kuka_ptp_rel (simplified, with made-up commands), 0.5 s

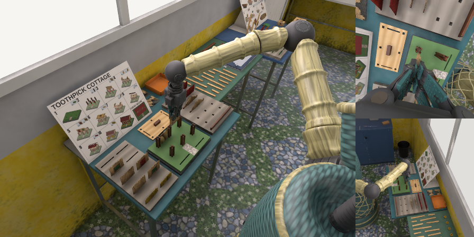R joints 124 43 58 112 -69 -75 -37, 684 -176 146, 0 0 -100, -100 -9 0, 3. Torso joints 510. Camera 193 370 890, 45 -52 -72, -74 -68 3

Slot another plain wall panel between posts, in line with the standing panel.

PTP_REL {A1 -2.70, A2 -0.09, A3 -0.64, A4 0.58, A5 -2.74, A6 2.17, A7 1.10}
GRIP(0.0)
